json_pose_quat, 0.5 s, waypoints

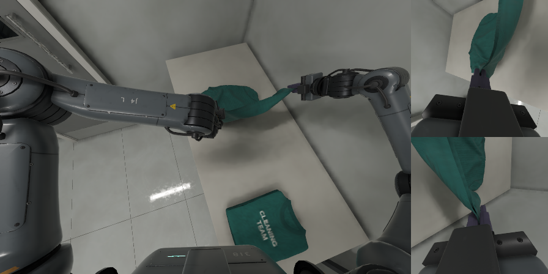R 641 -410 360, 62 18 -77, 74 22 64, 7. L 527 -55 372, 68 -25 -69, -74 -21 -64, 3. Base. Camera 216 -1 865, 36 -1 -93, -3 -100 0
{"right": {"position": [0.641, -0.410, 0.360], "rotation": [0.207, 0.563, 0.752, 0.272], "gripper": 0.007}, "left": {"position": [0.527, -0.055, 0.372], "rotation": [0.144, -0.689, 0.610, -0.363], "gripper": 0.003}, "base": [0.000, 0.000, 0.000]}

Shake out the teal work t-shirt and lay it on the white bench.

{"right": {"position": [0.674, -0.401, 0.361], "rotation": [0.207, 0.564, 0.752, 0.271], "gripper": 0.004}, "left": {"position": [0.559, -0.046, 0.373], "rotation": [0.143, -0.690, 0.609, -0.364], "gripper": 0.001}, "base": [-0.032, -0.009, 0.001]}
